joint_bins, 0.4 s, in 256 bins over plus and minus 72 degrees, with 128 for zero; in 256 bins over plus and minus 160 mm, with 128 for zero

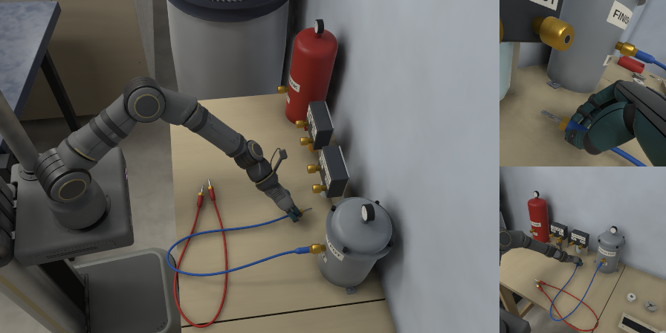R joints -24 56 -30 88 121 -30 -28, 623 -110 25, 47 -12 -87, 10 -98 19, 10, tips 14 28 104, 18 50 105, 4 51 105. Torso joints 575. Base. Camera 325 -666 1130, 16 55 -82, 97 -24 3

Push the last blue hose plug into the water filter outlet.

123 108 130 136 136 111 118 0 128 124 130 128 129 128 128 128 128 127 128 128 128
